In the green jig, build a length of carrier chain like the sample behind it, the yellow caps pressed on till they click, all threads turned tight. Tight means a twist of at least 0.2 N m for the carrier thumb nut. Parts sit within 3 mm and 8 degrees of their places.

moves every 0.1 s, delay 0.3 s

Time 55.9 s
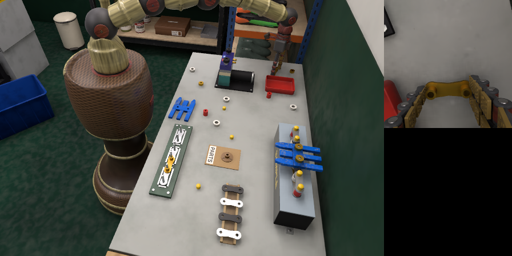C546 R615696557500600500549501587062e517594535

R476456475500499500500
R470462468500498501500
R467470464500498501500
R465477462500498501500
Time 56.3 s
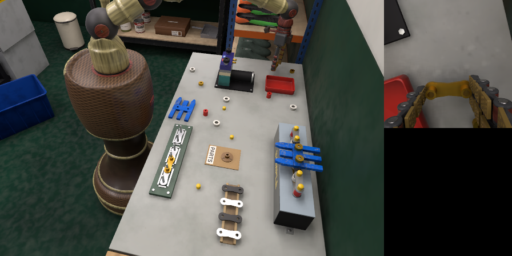C546 R612684554501600500548499588062e513579532

R463485460499498501500
R462492459499498501500
R461497458499498501500
R461498458500497501500
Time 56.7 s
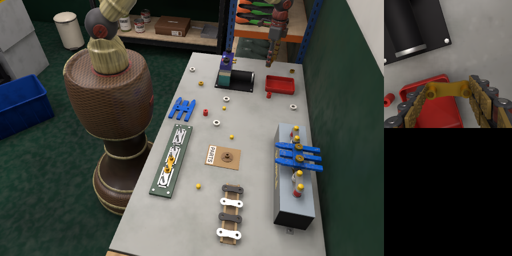C546 R599672539501600501545499589062e502558524

R461498458500497501500
R461498458
R461498458499498501500
R461498459499497501500
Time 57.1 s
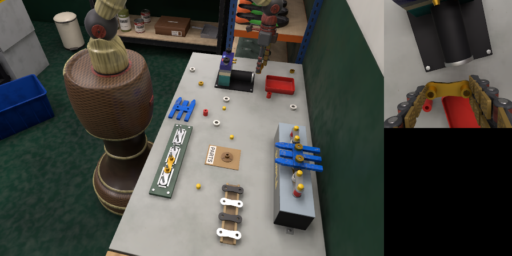C546 R583670522501600500542499591062e492545516

R462499459
R461500459500498500500
R461499458500497500500
R461499458
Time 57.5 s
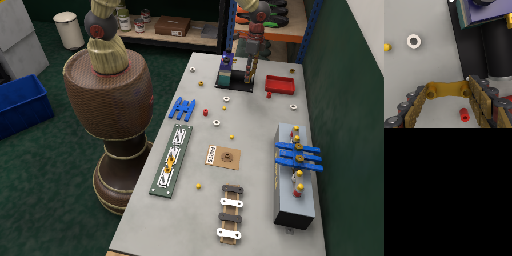C546 R566670504500600500538500592062e482536507

R462499458499498501500
R462500459499497501500
R462499459499497501500
R461499458499498500500
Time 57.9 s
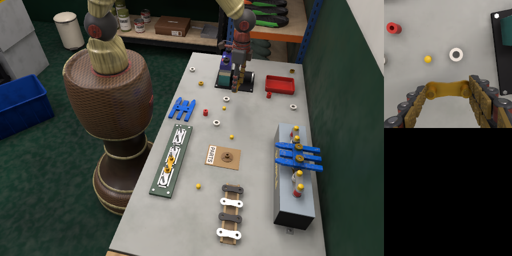C546 R550670486501600501535499593062e472530499

R461500458499498500500
R461500458499498501500
R461499459499497501500
R462500459
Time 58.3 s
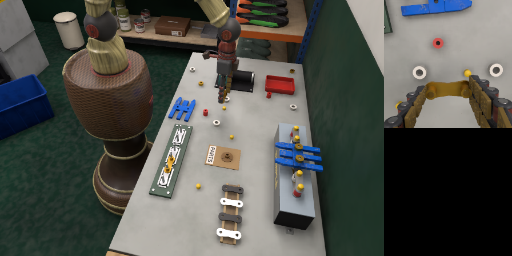C546 R534671469501600500532499595062e463527492

R462500459499498501500
R462500458499497501500
R462499458
R462499459499498501500
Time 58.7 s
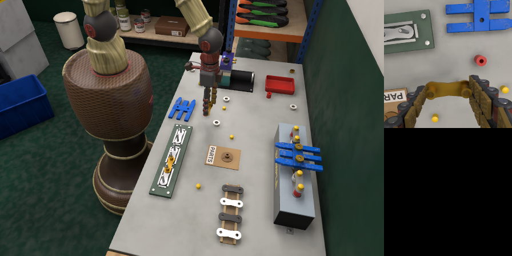C546 R518671451501600501528499596062e455525485

R464499462499498501500
R468499467499498501500
R477499476
R486498485499499500500
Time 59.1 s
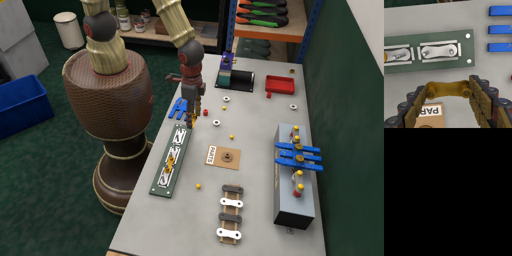C546 R502672433501600501525499597062e448524478

R494498493
hold
hold
hold
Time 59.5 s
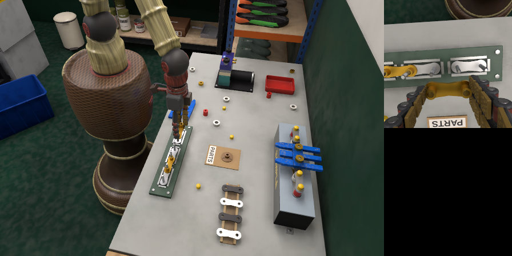C546 R491673422500600501523499597062e444524473

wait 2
R500497502
hold
R500498502
hold
